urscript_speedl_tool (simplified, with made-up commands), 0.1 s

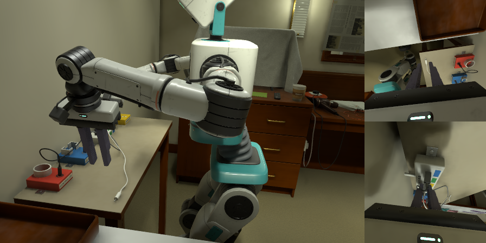R -346 474 1210, -12 70 -71, 99 0 -16, 15. L -192 340 647, 5 95 30, -99 0 15, 26. Base. Camera 527, 2 34 94, 100 -5 0

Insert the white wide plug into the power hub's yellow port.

right: speedl(in_tool([0.000, 0.000, 0.000, 0.00, 0.00, 0.00]), a=5)
right: rq_move(205)
left: speedl(in_tool([0.000, 0.000, 0.000, 0.00, 0.00, 0.00]), a=5)
left: rq_move(204)
set_base([0.000, 0.000, 0.00])
